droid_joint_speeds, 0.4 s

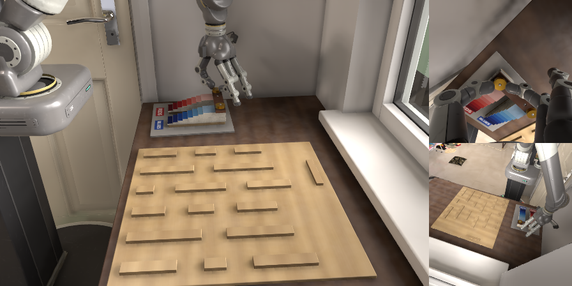R joints 0 37 40 108 -45 53 82, 499 286 71, 0 3 -100, 77 -63 -1, 20, tips 0 -23 158, 30 103 172, 0 20 160, -30 105 172. Torso joints 653. Camera 549 -877 548, -5 86 -50, 100 4 -2

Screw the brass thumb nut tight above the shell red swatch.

[0.02, 0.01, 0.03, -0.01, -0.02, 0.02, -0.13, 0.87, 0.000, -0.016, 0.007, 0.000, 0.008, -0.004, 0.000, 0.028, 0.012, 0.000, 0.006, -0.003, 0.000]
